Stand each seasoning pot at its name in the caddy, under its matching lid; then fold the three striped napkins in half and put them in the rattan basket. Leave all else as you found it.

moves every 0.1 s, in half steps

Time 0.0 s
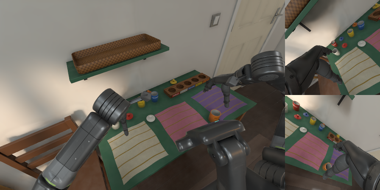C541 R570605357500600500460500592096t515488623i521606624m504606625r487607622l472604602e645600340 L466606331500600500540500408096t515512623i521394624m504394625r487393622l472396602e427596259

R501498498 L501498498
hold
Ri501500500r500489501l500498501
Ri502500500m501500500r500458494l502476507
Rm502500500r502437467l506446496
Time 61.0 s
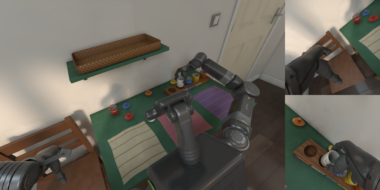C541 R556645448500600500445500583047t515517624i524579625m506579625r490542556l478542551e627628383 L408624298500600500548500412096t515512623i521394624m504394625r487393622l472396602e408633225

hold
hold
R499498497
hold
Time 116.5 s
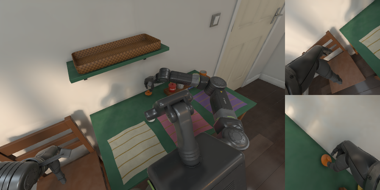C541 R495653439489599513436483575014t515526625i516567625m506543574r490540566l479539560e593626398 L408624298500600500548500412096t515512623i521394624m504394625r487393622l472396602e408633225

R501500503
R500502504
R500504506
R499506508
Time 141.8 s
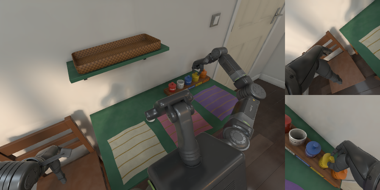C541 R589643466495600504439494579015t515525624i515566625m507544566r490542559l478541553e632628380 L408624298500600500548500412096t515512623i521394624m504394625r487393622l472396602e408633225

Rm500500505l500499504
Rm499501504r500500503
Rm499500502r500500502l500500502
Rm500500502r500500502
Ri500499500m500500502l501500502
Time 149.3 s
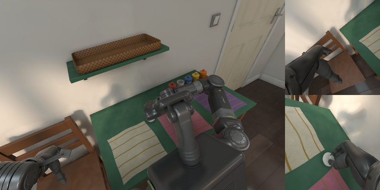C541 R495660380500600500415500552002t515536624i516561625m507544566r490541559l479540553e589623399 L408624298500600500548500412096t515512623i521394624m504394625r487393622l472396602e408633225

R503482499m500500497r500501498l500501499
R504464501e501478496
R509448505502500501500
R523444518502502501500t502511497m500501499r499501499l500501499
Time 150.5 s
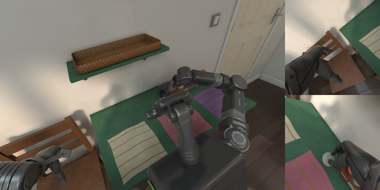C541 R520642401500600500421500562002t515536624i516561625m507545563r489542556l478541551e613620391 L408624298500600500548500412096t515512623i521394624m504394625r487393622l472396602e408633225

R566480556501510498500
R566480556501510498500
R566478556500510500500
R566478556500508500500
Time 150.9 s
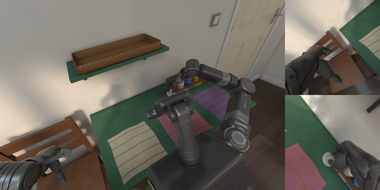C541 R533638413500600500426500567002t515536624i516561625m507545563r489542556l478541551e621623387 L408624298500600500548500412096t515512623i521394624m504394625r487393622l472396602e408633225

R566478556500508500500e531504480
R566480556500510500500e527498480
R564480557502510501500
R559484563503510499500
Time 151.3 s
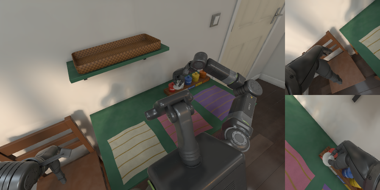C541 R546634425500600500430500571002t515536624i516561625m507545563r489542556l478541551e627623383 L408624298500600500548500412096t515512623i521394624m504394625r487393622l472396602e408633225

R550490571501510498500
R541494576500510500500
R533498575500510500500
R527502568502510501500
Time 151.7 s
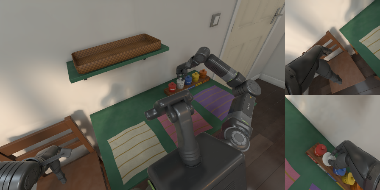C541 R554634440500600500435500576002t515536624i516561625m507545563r489542556l478541551e627624383 L408624298500600500548500412096t515512623i521394624m504394625r487393622l472396602e408633225

R523508558503508499500
R514514542
R506516524
R501514509500502500500
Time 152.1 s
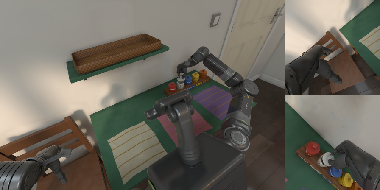C541 R556637447501600500437500578002t515536624i516561625m507545563r489542556l478541551e625625385 L408624298500600500548500412096t515512623i521394624m504394625r487393622l472396602e408633225

hold
R501500498
hold
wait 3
R499496497
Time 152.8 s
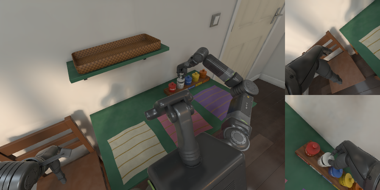C541 R556638448501600500438500578002t515536624i516561625m507545563r489542556l478541551e625625385 L408624298500600500548500412096t515512623i521394624m504394625r487393622l472396602e408633225

hold
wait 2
R501498498
R501502498
R501504496
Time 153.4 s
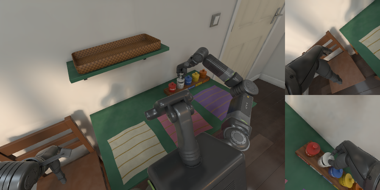C541 R556638447501600500437500578002t515536624i516561625m507545563r489542556l478541551e625625385 L408624298500600500548500412096t515512623i521394624m504394625r487393622l472396602e408633225

R501506496
R501506498
R503508499
R503508499
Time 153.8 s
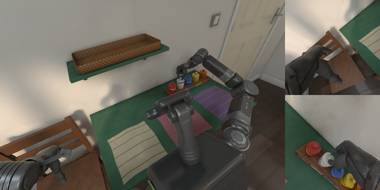C541 R556640447501600500438500578002t515536624i516561625m507545563r489542556l478541551e625626384 L408624298500600500548500412096t515512623i521394624m504394625r487393622l472396602e408633225

R501506498
R501506498
R501506498
R503508499
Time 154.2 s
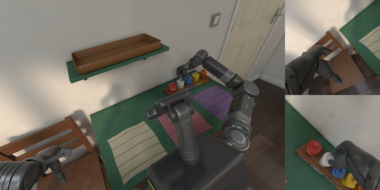C541 R556642447501600500438500578002t515536624i516561625m507545563r489542556l478541551e626627384 L408624298500600500548500412096t515512623i521394624m504394625r487393622l472396602e408633225

R501506498
R501508498
R501506498
R503506499
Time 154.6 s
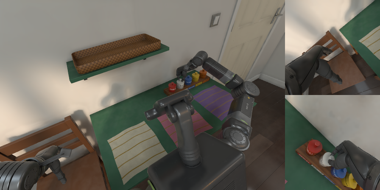C541 R556643447500600500438500578002t515536625i516560625m507545563r489542556l478541551e627627384 L408624298500600500548500412096t515512623i521394624m504394625r487393622l472396602e408633225

R501496498t503511496r500501499
R500496500
hold
hold
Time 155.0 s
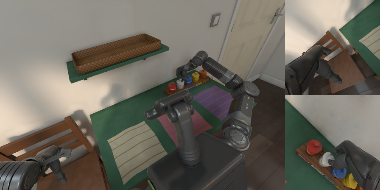C541 R556643447501600500438500578002t516535624i516560625m507545563r490543556l478541551e626627384 L408624298500600500548500412096t515512623i521394624m504394625r487393622l472396602e408633225

hold
hold
Rt501507498i501493498
Rt500501500i500499500
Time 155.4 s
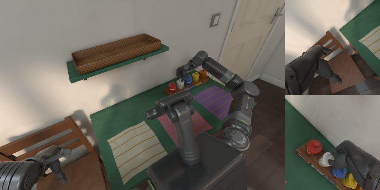C541 R556643447501600500437500578002t516535624i516560625m507545563r490543556l478541551e626627384 L408624298500600500548500412096t515512623i521394624m504394625r487393622l472396602e408633225

Rt500499500i500501500
Rt500499500i500502500
Rt500498500i500502500
Rt500498500i500502500
Rt500493500i500505500m500499503r500498502l500499501
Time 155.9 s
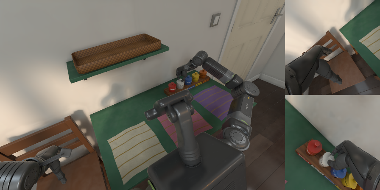C541 R556643447501600500438500578007t516532625i516563625m507545563r490543556l478541551e626627384 L408624298500600500548500412096t515512623i521394624m504394625r487393622l472396602e408633225

Rt499494500i499504500m500498507r500499504l500499503
Rm500498507r500497505l501497504
Rm500500506r500499506l501499505
Rm499501504
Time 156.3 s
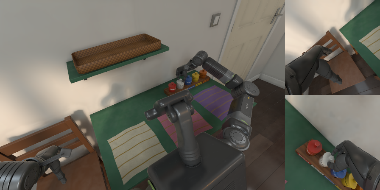C541 R556643447501600500438500578014t515527625i515567625m507543571r490540561l478539555e626627384 L408624298500600500548500412096t515512623i521394624m504394625r487393622l472396602e408633225

Rt500499500m499500502r500501503l500500502
Rm500500502r500500502l500500502
Rr500500502
Rl501500502
Ri500501500r500500501
R501492498
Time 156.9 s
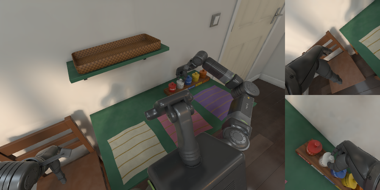C541 R556643447501600500438500578015t515526625i515568625m507543574r490540566l479539559e626627384 L408624298500600500548500412096t515512623i521394624m504394625r487393622l472396602e408633225

R501484498t500499500
R501470496
R502460494499500502500t500499500i500501500
R503456482t500497500i500503500
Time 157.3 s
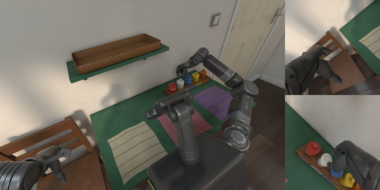C541 R556637447500600500438500578017t515525625i515569625m507543574r490540566l479539560e625626385 L408624298500600500548500412096t515512623i521394624m504394625r487393622l472396602e408633225

R505460465500502500500t500499500i500501500
R509472450500504500500t500496500i500504500
R510484442500506500500t500499500i500501500
R511494438500506500500t500495500i500504500
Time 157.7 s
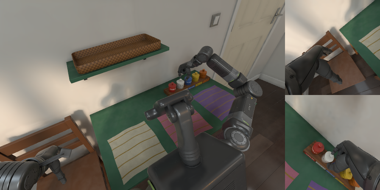C541 R557633438500600500439500580021t515522625i515572625m507543574r490540566l479539560e628625382 L408624298500600500548500412096t515512623i521394624m504394625r487393622l472396602e408633225

R510496440500506500500t500499500i500501500
R510496440500506500500t500495500i499505500
R510496442t500499500i499501500
R507496447498504499500t500495500i500504500
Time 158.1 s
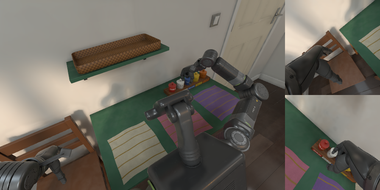C541 R559632425500600501443499582026t515518625i515576626m507543574r490540566l479539560e633626378 L408624298500600500548500412096t515512623i521394624m504394625r487393622l472396602e408633225

R506496455497504501500t500499500i500501500
R504496467t500497500i500503500
R504496478500502500500t500498500
R502496488
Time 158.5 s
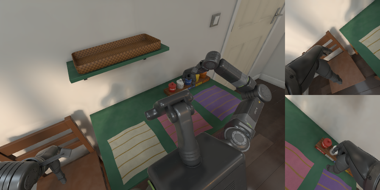C541 R560632419500600500445500583031t515515625i515579626m507543574r490540566l479539560e636626376 L408624298500600500548500412096t515512623i521394624m504394625r487393622l472396602e408633225

R502498494
hold
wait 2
R501500498e505492498 L501500498
Re505488493
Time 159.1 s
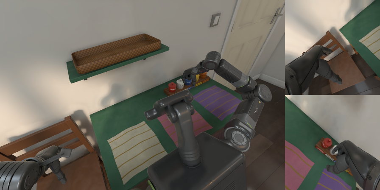C541 R560632419500600500445500583032t515515625i515579626m507543574r490540566l479539560e636626376 L408624298500600500548500412096t515512623i521394624m504394625r487393622l472396602e408633225

hold
Re505486491 Le508488486
R502502501e509482488 Le510484480
Re509476486 Le513478477
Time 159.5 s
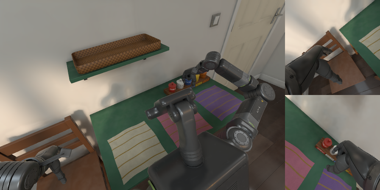C541 R560632419500600500445500583032t515515625i515579626m507543574r490540566l479539560e637623374 L408624298500600500548500412096t515512623i521394624m504394625r487393622l472396602e410631222

Re509476486 L501502498e513480477
Re510472485 Le514476475
Re510468485 Le517472472
R501500498e511464483 Le518468470
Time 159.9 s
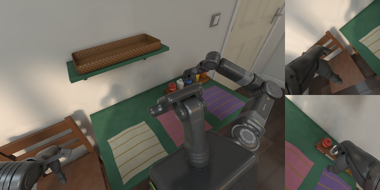C541 R560632419500600500445500583032t515515625i515579626m507543574r490540566l479539560e639618370 L408624298500600500548500412096t515512623i521394624m504394625r487393622l472396602e413627217

Re511462483 Le518466470
Re509462482 Le517464472
Re508462484 Le517464472
Re508462486 Le516462474
